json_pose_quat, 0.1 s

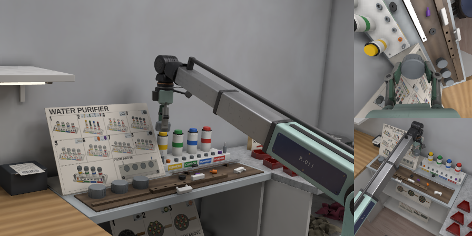R 889 -14 199, 0 1 -100, -89 45 1, 54. Base. Camera -327 943 495, 75 -63 -17, -64 -77 6
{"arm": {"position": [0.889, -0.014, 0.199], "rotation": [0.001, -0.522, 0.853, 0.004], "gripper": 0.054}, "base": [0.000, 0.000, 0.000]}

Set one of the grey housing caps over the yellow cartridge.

{"arm": {"position": [0.947, -0.061, 0.195], "rotation": [0.003, -0.702, 0.712, 0.000], "gripper": 0.045}}
